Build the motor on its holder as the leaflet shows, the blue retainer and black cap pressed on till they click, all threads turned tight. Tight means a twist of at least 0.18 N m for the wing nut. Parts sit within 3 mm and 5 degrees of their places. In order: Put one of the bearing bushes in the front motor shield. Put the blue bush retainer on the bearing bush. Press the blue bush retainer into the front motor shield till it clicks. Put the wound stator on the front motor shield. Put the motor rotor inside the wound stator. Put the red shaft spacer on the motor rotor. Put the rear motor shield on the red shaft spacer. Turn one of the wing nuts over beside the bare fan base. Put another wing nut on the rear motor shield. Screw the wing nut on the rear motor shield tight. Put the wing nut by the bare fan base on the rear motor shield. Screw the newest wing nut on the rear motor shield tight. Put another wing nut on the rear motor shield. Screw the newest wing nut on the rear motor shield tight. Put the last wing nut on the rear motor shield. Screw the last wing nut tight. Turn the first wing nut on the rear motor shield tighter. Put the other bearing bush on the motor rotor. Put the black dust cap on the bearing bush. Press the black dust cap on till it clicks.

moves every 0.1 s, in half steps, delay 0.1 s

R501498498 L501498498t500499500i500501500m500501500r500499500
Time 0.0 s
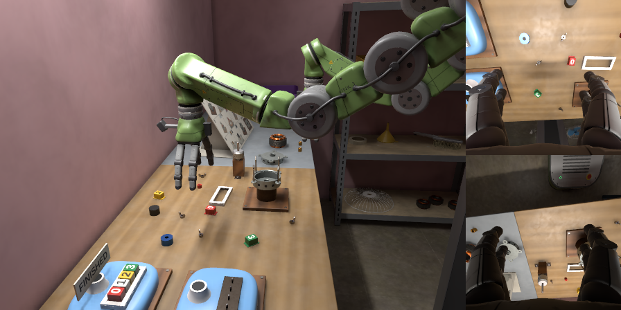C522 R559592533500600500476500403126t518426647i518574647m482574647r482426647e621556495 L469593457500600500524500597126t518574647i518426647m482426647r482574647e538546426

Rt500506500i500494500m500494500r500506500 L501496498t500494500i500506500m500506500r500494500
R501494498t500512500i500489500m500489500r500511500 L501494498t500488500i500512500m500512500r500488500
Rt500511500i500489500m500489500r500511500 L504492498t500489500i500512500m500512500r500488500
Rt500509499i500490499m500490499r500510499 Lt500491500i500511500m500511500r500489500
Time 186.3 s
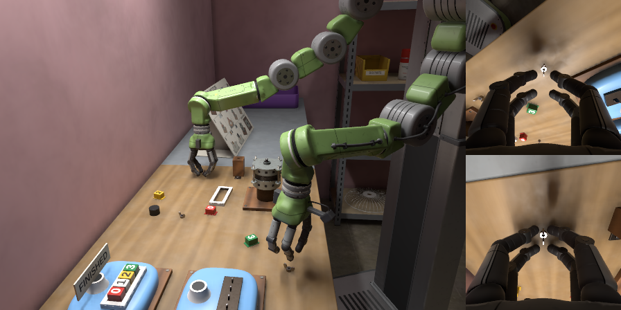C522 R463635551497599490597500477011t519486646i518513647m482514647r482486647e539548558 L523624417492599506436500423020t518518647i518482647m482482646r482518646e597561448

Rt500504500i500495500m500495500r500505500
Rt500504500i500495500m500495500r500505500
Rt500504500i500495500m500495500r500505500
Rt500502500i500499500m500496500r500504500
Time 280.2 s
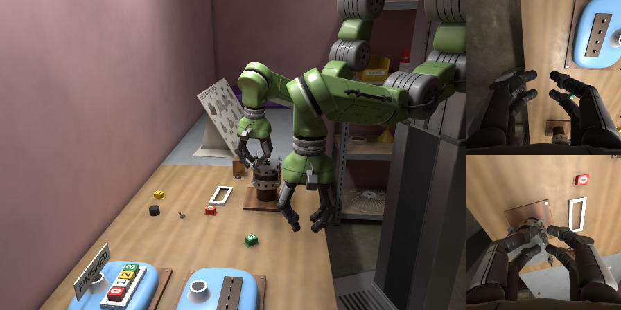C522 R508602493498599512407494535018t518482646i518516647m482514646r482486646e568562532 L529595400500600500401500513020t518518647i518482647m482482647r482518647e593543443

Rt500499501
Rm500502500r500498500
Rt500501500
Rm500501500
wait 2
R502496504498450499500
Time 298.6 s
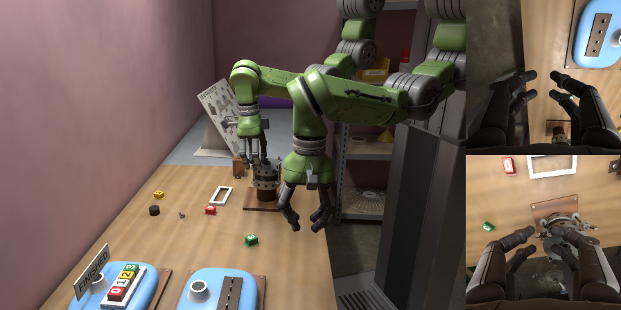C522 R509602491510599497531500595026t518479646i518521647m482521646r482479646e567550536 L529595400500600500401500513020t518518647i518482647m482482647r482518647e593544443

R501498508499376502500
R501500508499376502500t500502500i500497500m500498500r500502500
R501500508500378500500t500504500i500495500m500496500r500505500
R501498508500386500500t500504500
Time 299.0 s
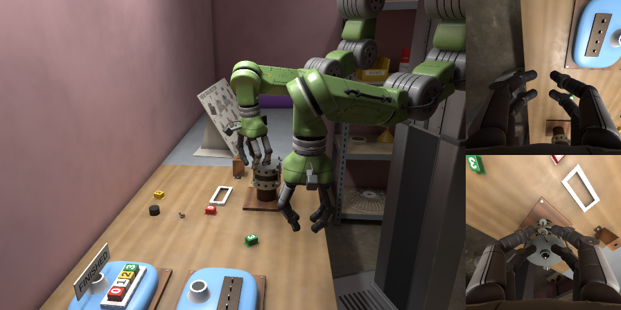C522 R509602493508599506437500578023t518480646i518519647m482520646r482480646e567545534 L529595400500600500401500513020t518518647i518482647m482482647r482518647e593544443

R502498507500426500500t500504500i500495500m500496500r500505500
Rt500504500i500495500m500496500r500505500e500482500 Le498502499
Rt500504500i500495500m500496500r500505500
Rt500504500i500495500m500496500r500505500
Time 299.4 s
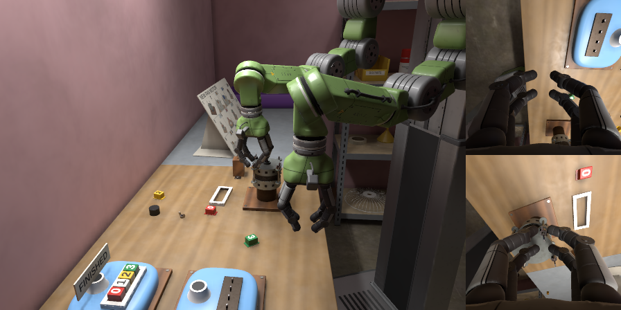C522 R509602494505599509410500544012t518485646i518514647m482515646r482486647e568542534 L529595400500600500401500513020t518518647i518482647m482482647r482518647e593544443

Rt500504500i500495500m500496500r500505500
Rt500504500i500495500m500496500r500505500
Rt500504500i500495500m500496500r500505500
R502498501500508500500t500504500i500495500m500496500r500505500
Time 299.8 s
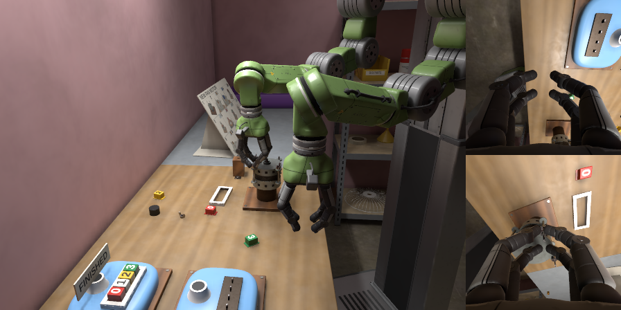C522 R509602494505599509410500544002t519490646i518508647m482511646r482492647e568541534 L529595400500600500401500513020t518518647i518482647m482482647r482518647e593544443

R503500500500548500500t500499500i500499500m500496500
R506500499500594500500m500496500
R505500497500618500500t500503499i500497499m500499500r500502499
R503500497500622500500t500522489i500472484m500475485r500527484
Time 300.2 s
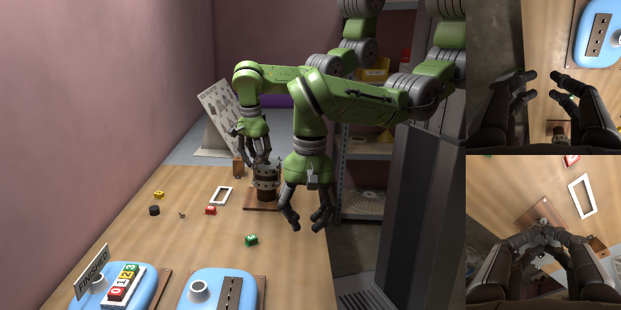C522 R510602493509599506438500578003t518488647i518507647m482508647r482494647e567542534 L529595400500600500401500513020t518518647i518482647m482482647r482518647e593544443

R503500497500624500500t500537475i500454460m500456462r500545460
R504500495499624502500t500544462i500447439m500448442r500552440
R502498494499622502500t500542464i500448440m500449444r500551442
R501496496500622500500t501541465m500449446
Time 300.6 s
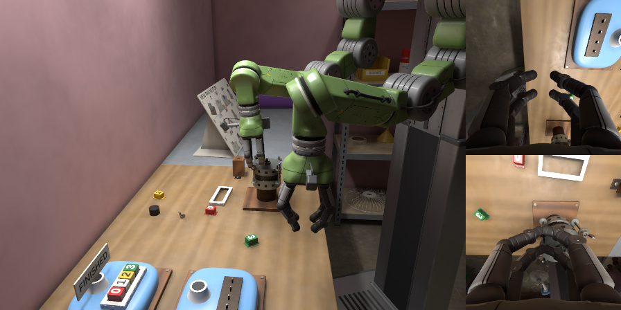C522 R510602492510599497521500598000t518493645i518504646m482506645r482497645e567548536 L529595400500600500401500513020t518518647i518482647m482482647r482518647e593544443

R498496496500622500500i500448441r500550443
R498496496500624500500
R497496497500624500500
R494496498500624500500
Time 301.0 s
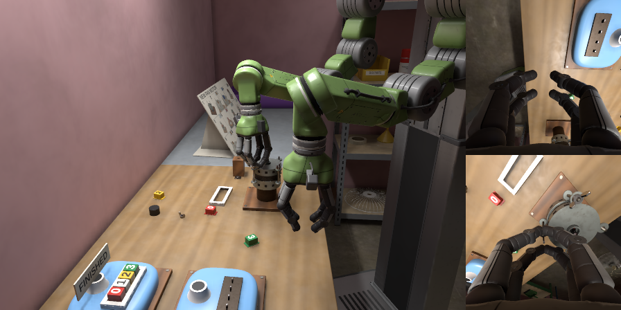C522 R509602490504599491589500545000t518493645i518504646m482506645r482497645e569554538 L529595400500600500401500513020t518518647i518482647m482482647r482518647e593544443

R494496501500622500500
R493496502500624500500
R495496503502624501500
R495496503502624501500
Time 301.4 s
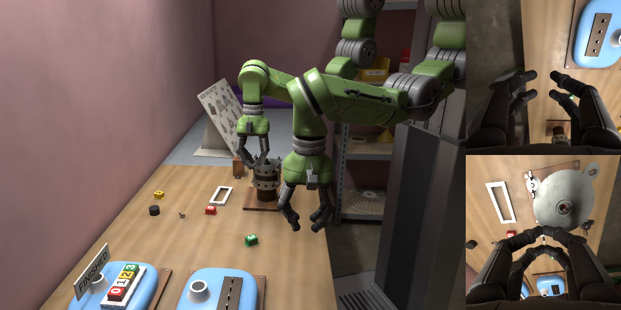C522 R507602490496599491591500460000t518493645i518504646m482506645r482497645e571559539 L529595400500600500401500513020t518518647i518482647m482482647r482518647e593544443

R495496506500622503500
R496496507499622502500
R498496509500624500500
R498496509500624500500
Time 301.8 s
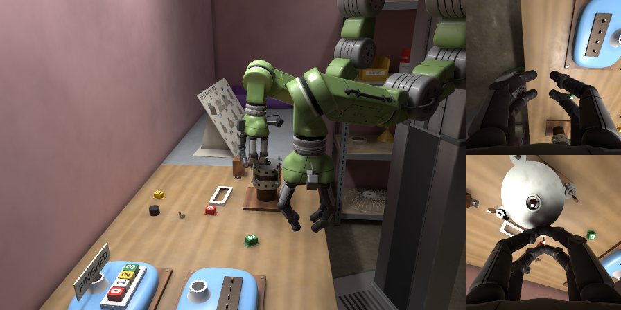C522 R506602491490599497527500404000t518493645i518504646m482506645r482497645e572561538 L529595400500600500401500513020t518518647i518482647m482482647r482518647e593544443

R500496510500624500500
R502496510500622500500
R502496510502622501500
R505496509502624501500
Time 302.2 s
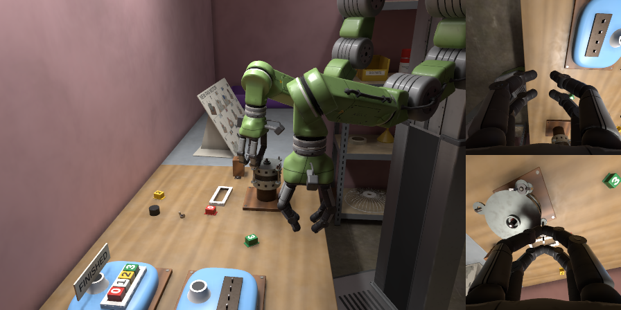C522 R507602493492599506443500418000t518493645i518504646m482506645r482497645e571561535 L529595400500600500401500513020t518518647i518482647m482482647r482518647e593544443

R506496508500624500500
R508496506500624500500t500540466
R509496505500622500500
R507496504500614500500t500533477i500454459m500457463r500544461
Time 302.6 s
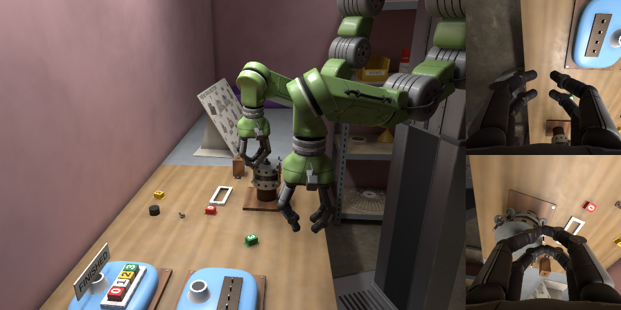C522 R508602494499599511400500493000t518493645i518504646m482506645r482497645e568561533 L529595400500600500401500513020t518518647i518482647m482482647r482518647e593544443

R506496505498574499500t500512494i500481490m500482491r500518490
R505496504498530499500t500499500i500500501m500500501r500500501
Ri500501500m500501500r500499500
Rt500499499i500502499m500501499r500499499
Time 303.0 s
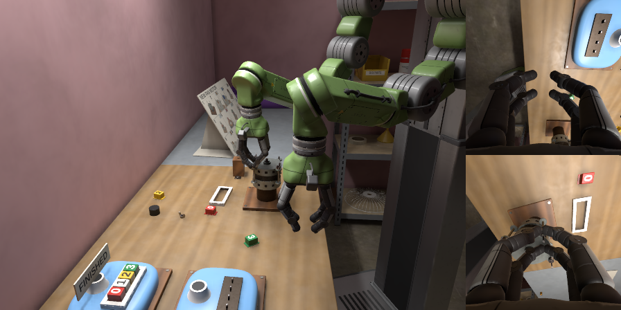C522 R509602494504599509407501537000t518491646i518506647m482508646r482495646e566561533 L529595400500600500401500513020t518518647i518482647m482482647r482518647e593544443

Rt500499499i500502499m500501499r500499499
Rt500495500i500507500m500504500r500494500
Rt500488501i500515500m500511501r500486501
Rt500490501i500513500
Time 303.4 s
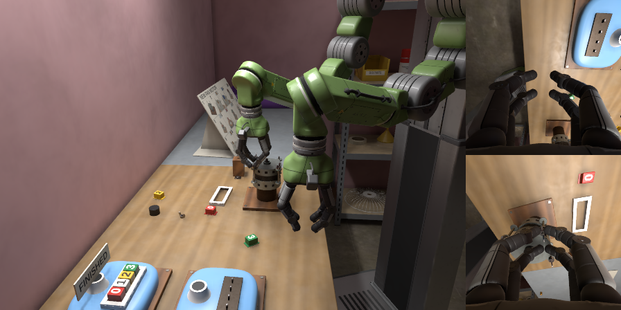C522 R509602494504599509407501536007t518487646i518510646m482511646r482492646e566561533 L529595400500600500401500513020t518518647i518482647m482482647r482518647e593544443

Ri500508500r500490500
Rm500504500r500495500
Rm500502500
hold
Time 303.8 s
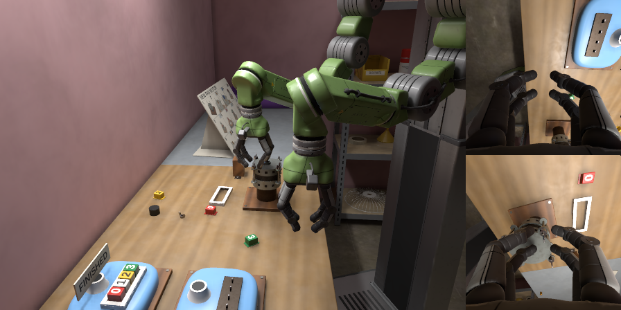C522 R509602494504599509407501536026t518479646i518521646m482520646r482480646e566561533 L529595400500600500401500513020t518518647i518482647m482482647r482518647e593544443

hold
R499498502502450501500
R496498499500402503500
R496498499499380502500
R497498500500378500500
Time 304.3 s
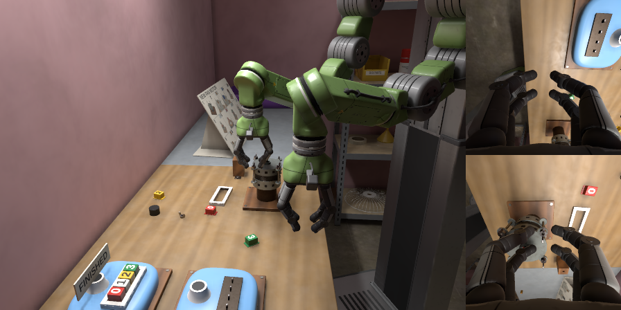C522 R508602494502599511401500513026t518479646i518521646m482520646r482479646e567561533 L529595400500600500401500513020t518518647i518482647m482482647r482518647e593544443

R497498500500376500500
R497500500500378500500
R498500499500378500500
R498498499500378500500
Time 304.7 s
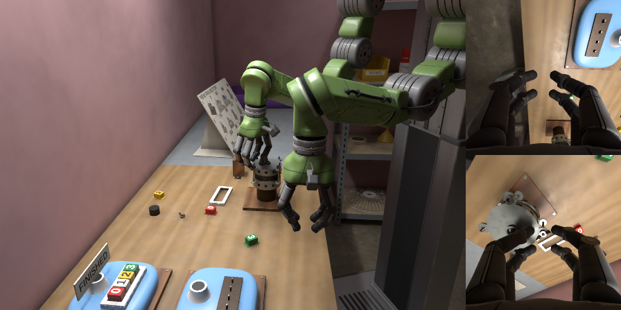C522 R507602493492599507434500425026t518479646i518521646m482521646r482479646e570562535 L529595400500600500401500513020t518518647i518482647m482482647r482518647e593544443

R500498497500378500500
R501500498500378500500
R504500498498378499500
R504498498498376499500
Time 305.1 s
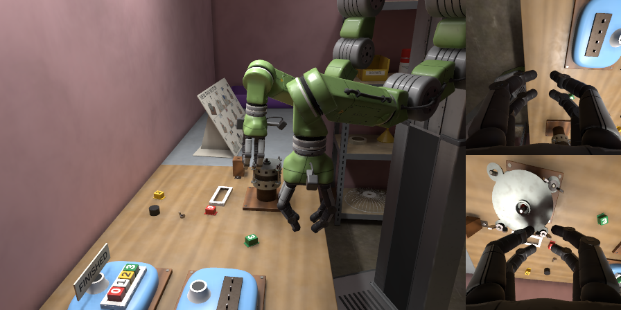C522 R507602492490599498517500401026t518479646i518521646m482521646r482479646e572562537 L529595400500600500401500513020t518518647i518482647m482482647r482518647e593544443

R504498498500376500500
R504498498499378502500
R507500501500378500500
R507500501500378500500
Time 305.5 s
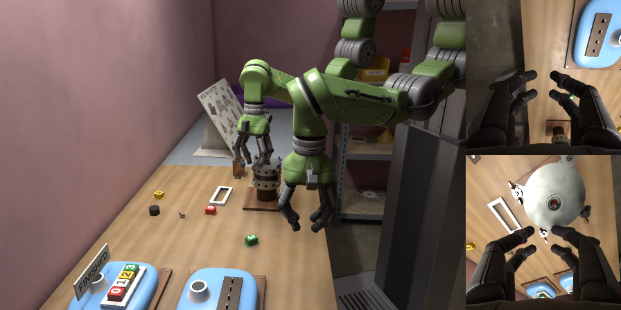C522 R507602491495599491587500450026t518479646i518521646m482521646r482479646e572560539 L529595400500600500401500513020t518518647i518482647m482482647r482518647e593544443

R506498502500378500500
R506498502500378500500
R506498505500376500500
R506498505497376500500
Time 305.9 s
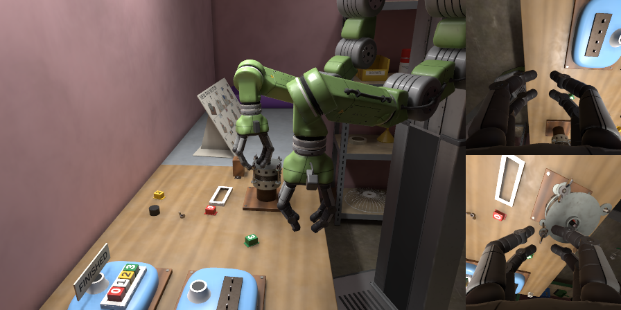C522 R508602491503600491597499525026t518479646i518521646m482521646r482479646e569556538 L529595400500600500401500513020t518518647i518482647m482482647r482518647e593544443

R505498507497376500500
R503498505500378500500
R503498505502378501500
R503498505500376500500
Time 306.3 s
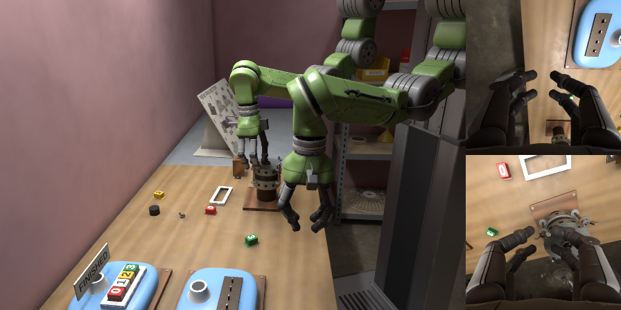C522 R509602492510599497532499595026t518479646i518521646m482521646r482479646e567550536 L529595400500600500401500513020t518518647i518482647m482482647r482518647e593544443

R502498507500376500500
R499498507498376499500t500502500i500498500m500498500r500502500
R501500508498378499500t500504500i500496500m500496500r500504500
R500500510499386502500t500504500m500496500r500504500
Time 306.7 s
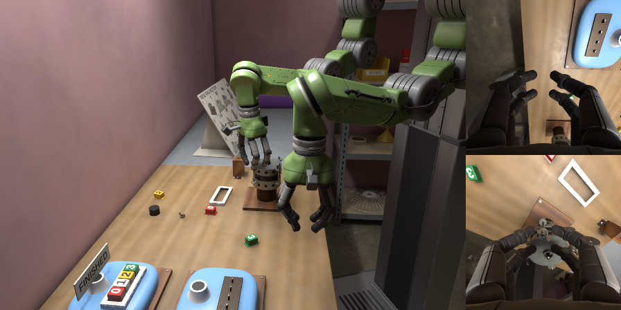C522 R509602493509599505456499590026t518479646i518521646m482521646r482479646e567545534 L529595400500600500401500513020t518518647i518482647m482482647r482518647e593544443

R501498508499426502500t500504500i500496500m500496500r500504500
R502498504500470500500t500504500i500496500m500496500r500504500
Rt500504500i500496500m500496500r500504500
Rt500504500i500496500m500496500r500504500
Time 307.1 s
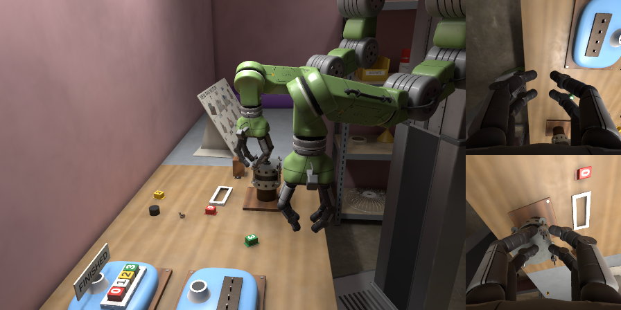C522 R509602494504599509410500543015t518484646i518516646m482516646r482484646e568543534 L529595400500600500401500513020t518518647i518482647m482482647r482518647e593544443

Rt500504500i500496500m500496500r500505500
Rt500504500i500496500m500496500
Rt500504500i500496500m500496500r500505500
Rt500499500i500496500m500495500r500505500
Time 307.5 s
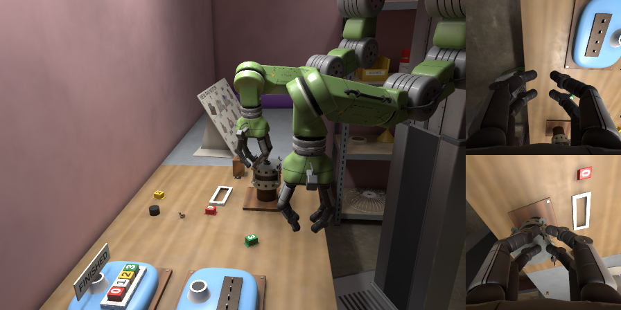C522 R509602494504599510410500544006t518489647i518511646m482511646r482489646e568543534 L529595400500600500401500513020t518518647i518482647m482482647r482518647e593544443

Ri500496500m500495500r500505500
R500498503500504500500i500495500m500495500r500504500
R502500501500536500500t500504499i500496498m500496498r500505498
R506500499500576500500t500519491i500477486m500476485r500524485
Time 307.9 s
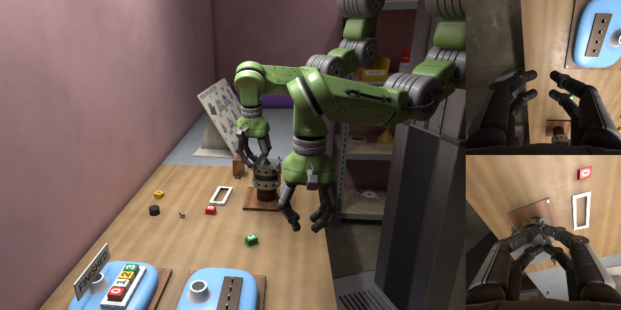C522 R509602494504599510410500545003t518488647i518507647m482507647r482493647e568543534 L529595400500600500401500513020t518518647i518482647m482482647r482518647e593544443

R507498498500600500500t501535477i500459465m500457463r500544463
R505498497500608500500t501543464i500449443m500449443r500552442
R505498497499608502500t500540466r500551443
R504498495499608502500t499539468i500449443m500450445r500550444
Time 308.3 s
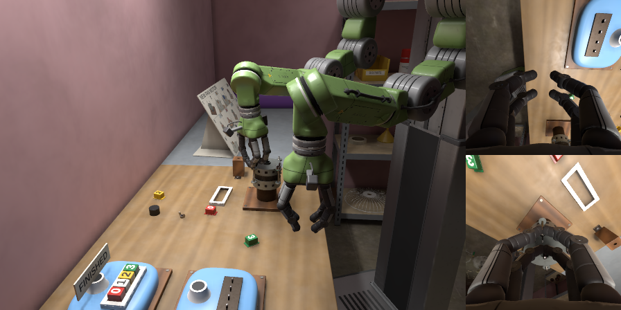C522 R510602493510599506455499589000t519493645i518505645m482504645r482496645e567546535 L529595400500600500401500513020t518518647i518482647m482482647r482518647e593544443

R501496493499608502500t499538468m500450446
R499496494500608500500r500550445
R497496495499608502500
R497496495499608502500
